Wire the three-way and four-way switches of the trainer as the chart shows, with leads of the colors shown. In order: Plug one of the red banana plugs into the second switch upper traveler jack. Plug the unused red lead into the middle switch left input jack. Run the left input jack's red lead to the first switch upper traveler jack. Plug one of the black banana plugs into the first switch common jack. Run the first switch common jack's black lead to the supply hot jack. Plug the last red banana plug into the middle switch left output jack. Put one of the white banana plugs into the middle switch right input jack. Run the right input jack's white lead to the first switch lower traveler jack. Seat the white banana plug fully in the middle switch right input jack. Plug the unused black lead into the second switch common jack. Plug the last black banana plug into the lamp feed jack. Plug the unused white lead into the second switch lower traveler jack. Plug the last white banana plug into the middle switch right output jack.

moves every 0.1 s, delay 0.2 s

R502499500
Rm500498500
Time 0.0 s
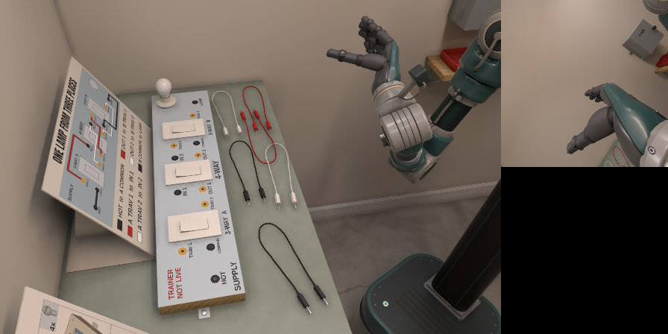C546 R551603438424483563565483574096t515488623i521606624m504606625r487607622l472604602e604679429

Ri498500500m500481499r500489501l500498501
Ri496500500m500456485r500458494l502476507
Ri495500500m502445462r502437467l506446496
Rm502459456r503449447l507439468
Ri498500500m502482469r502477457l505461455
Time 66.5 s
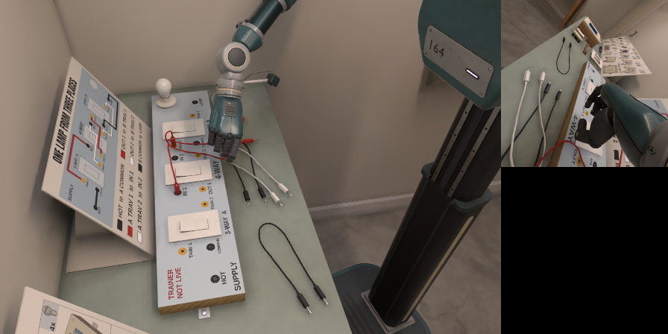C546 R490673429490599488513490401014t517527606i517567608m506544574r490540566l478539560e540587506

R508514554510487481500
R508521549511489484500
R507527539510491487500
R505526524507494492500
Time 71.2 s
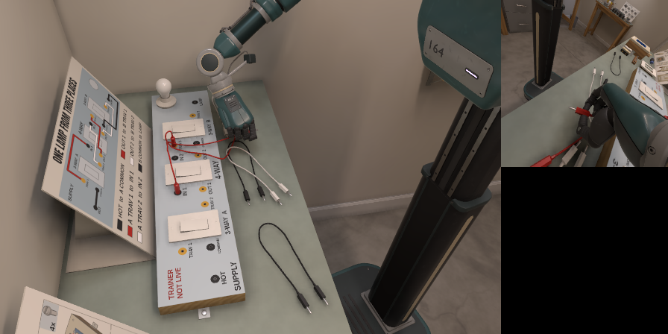C546 R501686458518598508547499412001t518535606i519556608m507545564r490541558l479541552e537593502

hold
R501498499
R501493497502501499500
R500485494505502499500
R497478486511503501500
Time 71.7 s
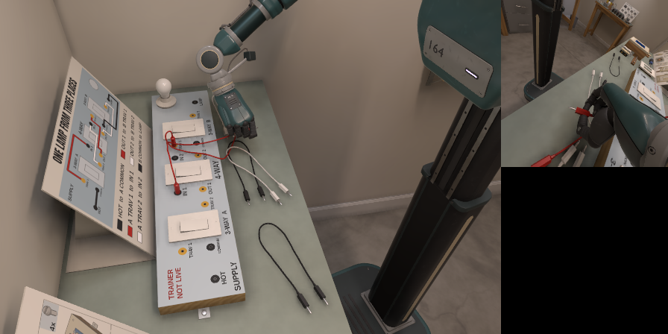C546 R501686458518598508546499411001t518535606i519556608m507545563r490542557l478541552e537593502

R493473477516504503500
R490473466519505505500
R488475458521506508500
R484478450521507514500
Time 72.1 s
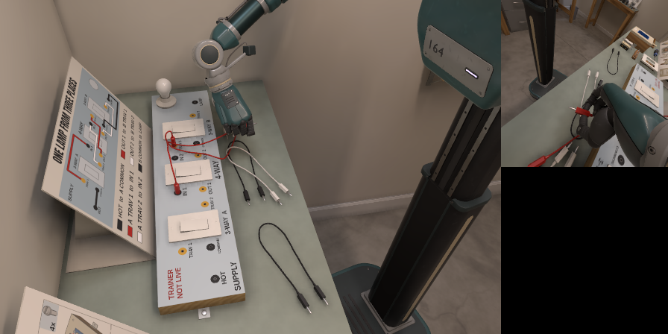C546 R498676452517595525542516411001t518535606i519556608m507545563r490542557l478541552e533590502

R482481445519508519500
R481484442515509523500r500501499
R481488441510509527500t500505498i501494497l500500499
R480491442504508529500t500506497i501493496
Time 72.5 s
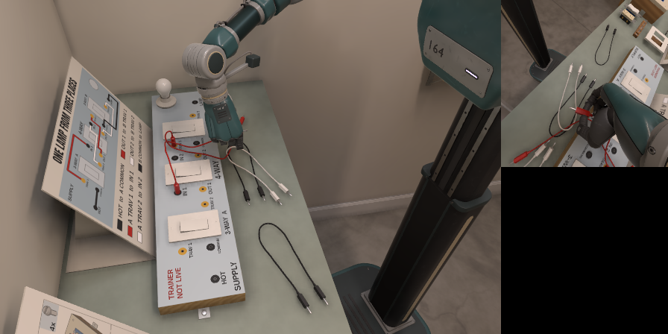C546 R490668432501586551526549417001t518535606i519556608m507545563r490542557l478541552e525600490

R481494442499506530500t500507497m500500499
R481496443493503530500t501508496i501492495
R481498444488501530500t501509496i502491495l500501500
R481499445484498528500
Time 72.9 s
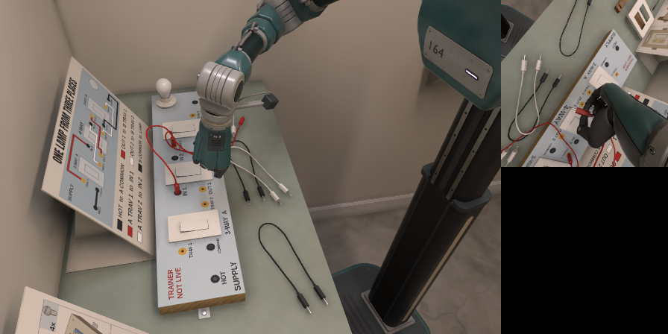C546 R481664408473578556494556418000t517535606i519556608m507545563r490543556l478541551e520612475

R481500446481495525500
R481504448478492522500
R482509453477489519500
R484515463480488514500
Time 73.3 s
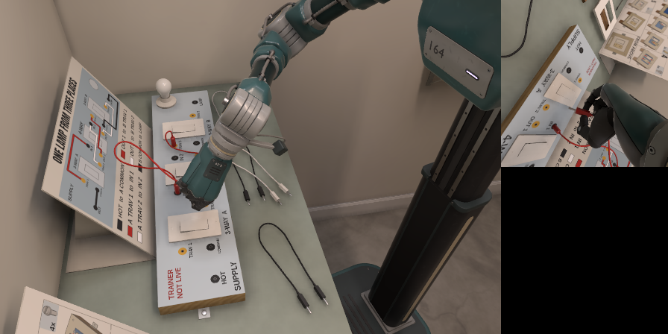C546 R470663384443574537478529407000t517535606i520555608m507545563r490543556l478542551e524620466

R487521474485490509500e509508496
R491523485491493505500
R495520493496496502500
R499512499
